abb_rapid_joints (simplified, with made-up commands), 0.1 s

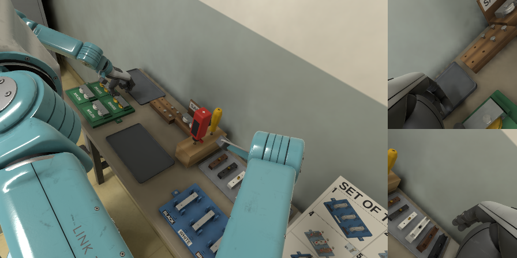R joints 118 101 -113 124 69 -58 29, 405 -440 264, 0 0 -100, 100 0 0, 96, tips 15 -12 123, 21 106 124, 4 106 125. L joints 33 51 -61 115 14 -65 65, 436 224 47, 0 0 -100, -100 1 0, 14, tips 19 -26 108, 18 -66 108, 6 -44 74. Torso joints 337. Base. Camera 42 -502 706, 56 44 -71, 73 -66 17
T_ROB_R: MoveAbsJ [118.4,100.6,-113.3,123.6,69.1,-57.7,28.5], v10, fine, tool0;
T_ROB_R: g_MoveTo 96.0;
T_ROB_R: Set_thumb [15.0,-12.0,123.1];
T_ROB_R: Set_index [21.2,105.6,124.3];
T_ROB_R: Set_middle [4.0,106.3,125.3];
T_ROB_L: MoveAbsJ [32.6,50.6,-61.1,114.7,13.8,-64.7,65.3], v10, fine, tool0;
T_ROB_L: g_MoveTo 13.6;
T_ROB_L: Set_thumb [19.2,-26.0,108.4];
T_ROB_L: Set_index [17.7,-65.7,107.9];
T_ROB_L: Set_middle [5.8,-43.5,74.1];
Set_torso [337.1];
Set_base [0.0,0.0,0.0];

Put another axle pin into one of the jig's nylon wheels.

T_ROB_R: MoveAbsJ [118.3,100.6,-113.5,123.6,69.1,-57.5,28.5], v10, fine, tool0;
T_ROB_L: MoveAbsJ [37.5,43.5,-63.3,108.8,16.0,-64.1,59.5], v300, fine, tool0;
T_ROB_L: g_MoveTo 12.0;
T_ROB_L: Set_thumb [18.1,-27.1,107.4];
T_ROB_L: Set_middle [5.8,-43.6,74.3];
Set_base [0.0,0.1,0.0];
